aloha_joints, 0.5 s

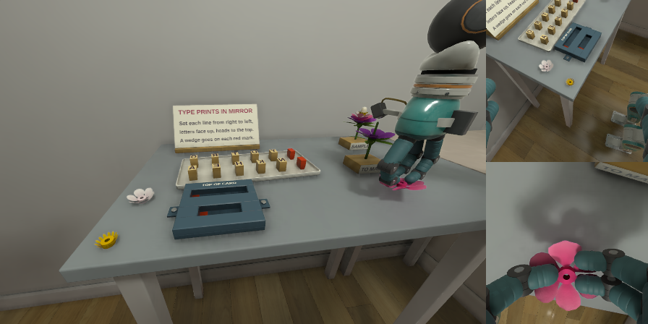R joints 38 89 -32 120 -96 80 -56, 372 -375 35, 0 1 -100, 14 -99 0, 13, tips 0 -16 130, 12 14 131, -12 14 131. L joints 21 69 25 131 -70 81 -114, 362 234 241, 28 -69 -67, -95 -32 -7, 126, tips 0 75 145, 12 -74 147, -12 -74 147. Torso joints 453. Base. Head -17 26. Camera 194 -27 208, 86 -26 -44, -29 -96 0
[0.368, 1.208, 0.429, 2.293, -1.227, 1.416, -1.998, 1.00, 0.000, 0.075, 0.145, 0.012, -0.074, 0.147, -0.012, -0.074, 0.147, 0.668, 1.555, -0.564, 2.099, -1.672, 1.401, -0.972, 0.10, 0.000, -0.016, 0.130, 0.012, 0.014, 0.131, -0.012, 0.014, 0.131, 0.453, 0.000, 0.000, 0.000, -0.298, 0.453]

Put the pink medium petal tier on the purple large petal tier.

[0.368, 1.208, 0.428, 2.292, -1.228, 1.416, -1.998, 1.00, 0.000, 0.075, 0.145, 0.012, -0.074, 0.147, -0.012, -0.074, 0.147, 0.872, 1.578, -0.489, 1.885, -1.503, 1.623, -1.334, 0.00, 0.000, -0.012, 0.127, 0.012, 0.010, 0.129, -0.012, 0.012, 0.130, 0.453, 0.000, 0.000, 0.000, -0.298, 0.453]
